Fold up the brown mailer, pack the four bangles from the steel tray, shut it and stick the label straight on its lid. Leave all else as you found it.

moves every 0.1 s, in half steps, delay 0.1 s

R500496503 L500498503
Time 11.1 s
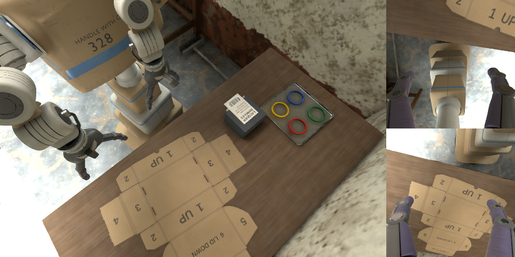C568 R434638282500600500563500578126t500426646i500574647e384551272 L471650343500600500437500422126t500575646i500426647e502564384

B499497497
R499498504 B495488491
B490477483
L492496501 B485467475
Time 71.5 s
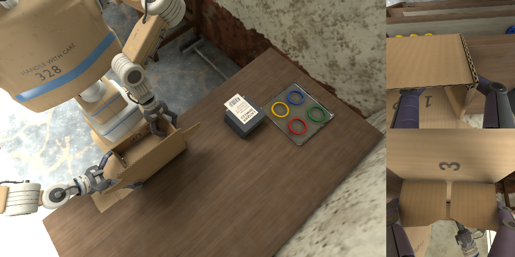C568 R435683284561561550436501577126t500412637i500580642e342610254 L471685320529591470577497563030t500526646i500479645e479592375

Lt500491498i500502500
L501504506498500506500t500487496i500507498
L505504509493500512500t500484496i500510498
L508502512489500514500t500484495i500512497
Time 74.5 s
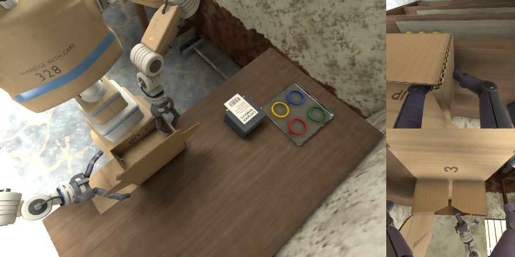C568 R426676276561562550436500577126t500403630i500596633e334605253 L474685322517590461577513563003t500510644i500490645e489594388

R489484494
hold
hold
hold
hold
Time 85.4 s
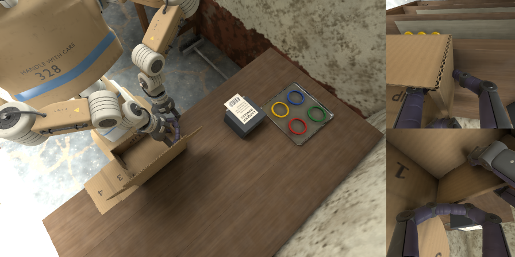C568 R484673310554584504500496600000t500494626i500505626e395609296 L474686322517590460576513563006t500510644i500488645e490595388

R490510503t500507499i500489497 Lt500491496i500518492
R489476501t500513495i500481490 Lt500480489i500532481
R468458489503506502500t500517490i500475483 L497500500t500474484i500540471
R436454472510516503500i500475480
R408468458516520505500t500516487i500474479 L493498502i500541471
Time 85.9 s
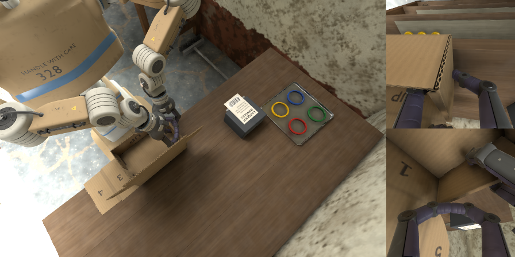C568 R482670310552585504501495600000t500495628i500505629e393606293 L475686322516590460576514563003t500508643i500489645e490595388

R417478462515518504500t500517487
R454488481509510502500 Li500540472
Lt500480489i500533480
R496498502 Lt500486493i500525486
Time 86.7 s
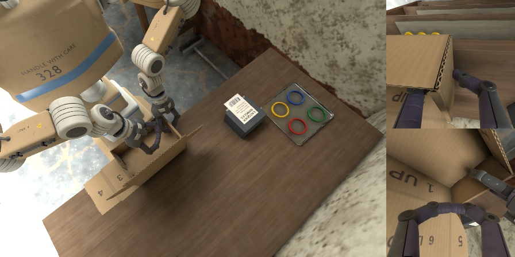C568 R468665303551586506513486598000t500494629i500505629e384607278 L474686322517590461576514563004t500509644i500489645e489595388

R472486488506508502500t500498499i500500499 L498498503500502500500t500485493i500525487
R446480475510514503500t500498500i500502500e461478459 Lt500490495i500519491
R421480465515518504500e438470440 L495496503500502500500
R417480462515520504500e434472445 L493496505e500500500
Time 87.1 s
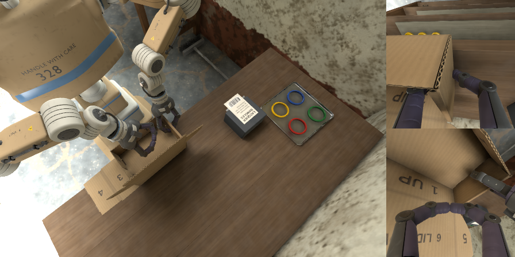C568 R463663300550586506518483597000t500491628i500506629e380605274 L474686322516590460577514562004t500509644i500489645e490595388

R432484469513516506500t500504497i500493495e444478458 L493498505500502500500t500489495e503502505
R460490483509510505500t500511492i500483487e467486477 L496498505
Rt500516488i500477480
Rt500511492i500483487
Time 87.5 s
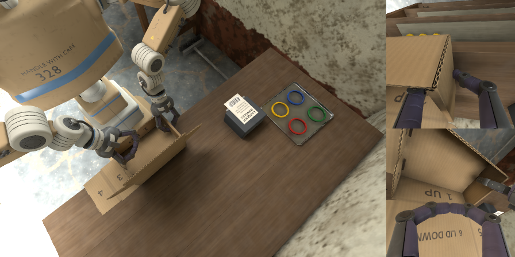C568 R449660294549587508530475592000t500493627i500504627e368600265 L473686323516590460578513562004t500510644i500489645e490594388

Rt500507496i500489492
Rt500502498i500494496
Rt500498501i500500499
Rt500496502i500504502
R500496503i500504502 L498498503
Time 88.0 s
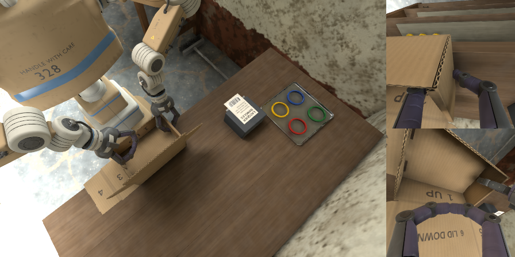C568 R449660294548587508530475592000t500492627i500505627e368600265 L473686323516590460578514562004t500510644i500489645e490594388

Rt500499500i500502501
Rt500499501i500502502
Rt500500501i500501502
Rt500501501i500500501
R492500497t500495501i500507501
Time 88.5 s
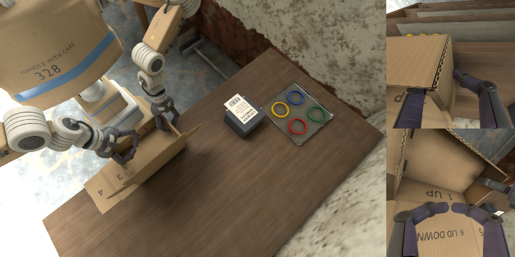C568 R450660294548587508530475592003t500489629i500509630e369600265 L473686323516590460578514562004t500510644i500489645e490594388

R477502484498502503500i500506500e485494490
R457506464494506508500t500496500e473476486
R434508442490510513500e461468482
R418512427488510516500t500501500e451468479 L498500503
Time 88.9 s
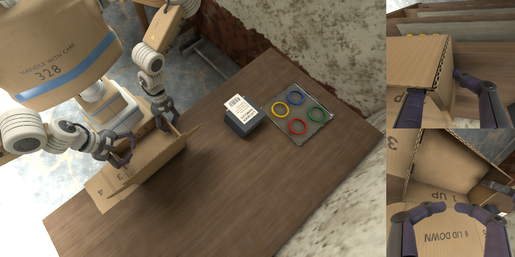C568 R444661289545589504533479592013t500485630i500514631e363596262 L473686323516590460578514562004t500510644i500489645e490594389

R413514420488512518500i500499500e451468481
R413518420488512518500e453470485 Lt500488495
R424526432489510517500 Lt500485493i500524487
R436542446490508515500t500501500i500499500 Lt500487494i500521490
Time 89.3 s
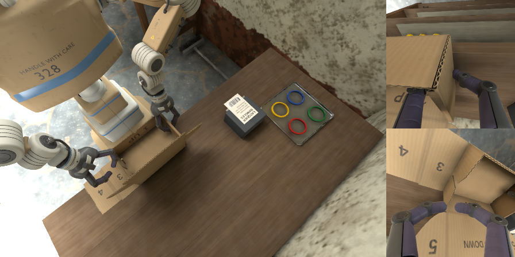C568 R428664274536593495541489590011t500486630i500514631e354591259 L473686323516590460578513562004t500509644i500489645e490594389

R459556465493506509500 Lt500485493i500524487
R478566483 L499498502t500482491i500529484
R492568497 Lt500479488i500533480
R497568500499500502500 Lt500477486i500537476
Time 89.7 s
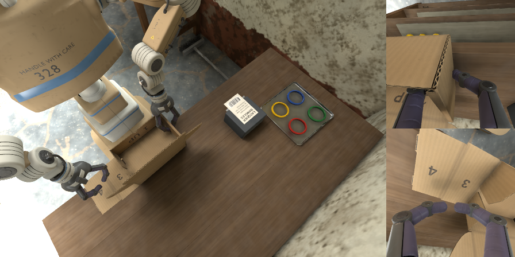C568 R419676266529595489546496589010t500486630i500513630e350596257 L473686323516590460578513562003t500509644i500489645e490594389

R499566502 Lt500479488i500533479
R499560502 Lt500482491i500529484
R498540503 Lt500488495i500521490
R499520504 Lt500489495i500520490
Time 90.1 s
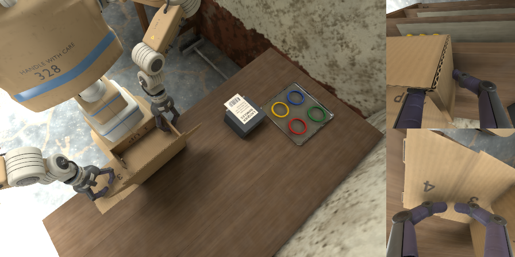C568 R418691266528595489546497589010t500487630i500513630e352606256 L473686323516590460578513562003t500509644i500489645e490594389

R500510503 Lt500487494i500522489
R498510503 Lt500485492i500525487
R495508506 Lt500489495i500519491
R491508511t500499502
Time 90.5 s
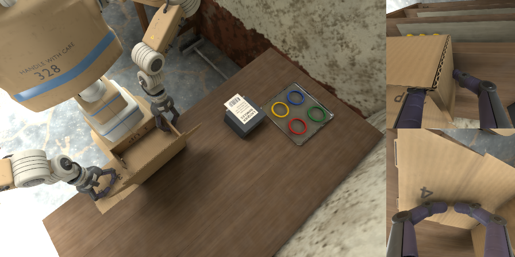C568 R419692266529595488546497589009t500487629i500513630e352607256 L473686323516590460578513562004t500509644i500489645e490594388

R485508516t500500501i500497499e502500501
R482508519t500503499i500494497 Lt500485492i500524487
R483506518t500504499i500493497 Lt500482490i500529483
R487498513i500496499 Lt500479488i500533480
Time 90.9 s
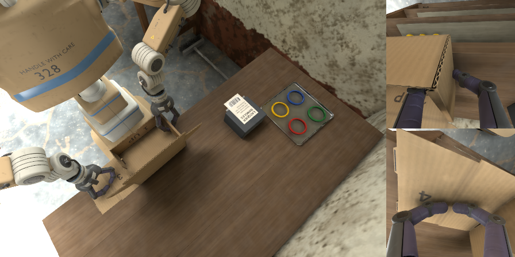C568 R417693268529595488546498589004t500488627i500510628e351606256 L473686323516590460578514562004t500509644i500489646e490594389

R491474508t500500502i500500501 Lt500477486i500536476
R496456505t500496504i500506504 Lt500474483i500540471
R500464503t500496503i500507503 Lt500474484i500540472
Lt500480488i500533479
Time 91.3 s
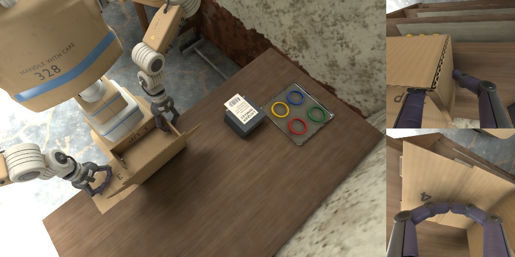C568 R416688269529595488546497589004t500489629i500509629e350603256 L473686323516591460578513562003t500508644i500489645e490594389

Lt500485493i500526486
Rt500499500 Lt500490496i500519491
R501502498
R507516491 Lt500487494i500522489
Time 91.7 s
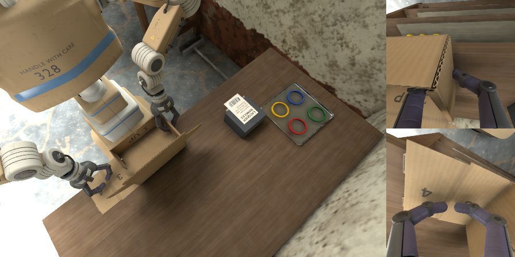C568 R416687269528595489546497589010t500487630i500513631e350603256 L473686323516590460578514562004t500509644i500489646e490594389

R512528484 Lt500489495i500519491
R509524489
R501514498 Lt500487493i500522489
R499510502 Lt500483491i500526485
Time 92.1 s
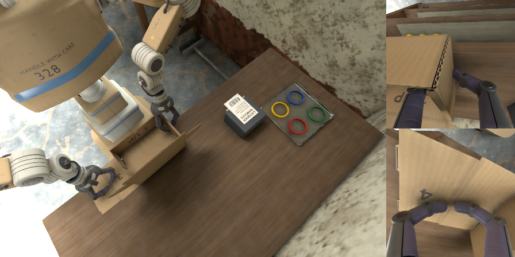C568 R418692266528595489546497589010t500487629i500513630e351606256 L473686323516591460578513562004t500509644i500489646e490594389

R498512503 L498498503t500486493i500523488
R494510508i500500501 L498498503500502500500t500489495i500519491
R490510513t500500502 L499498502
R485510516t500500503 L499498502500502500500
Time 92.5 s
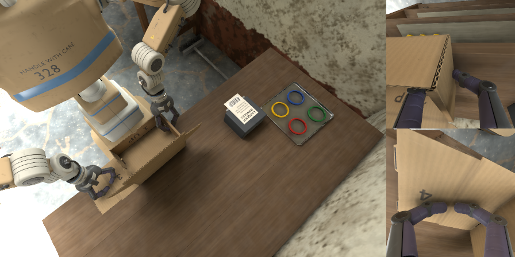C568 R418693267529595488546497589009t500487628i500512629e351607256 L473686324515591460578513561004t500509644i500489646e490594389

R480510522i500501502 L499498502498502499500t500485492i500524487
R478510524t500498504 L499498502498504499500t500483491i500527485
R478510524i500502503 Lt500489495i500519491
R479510519t500497504 L499498502500502500500
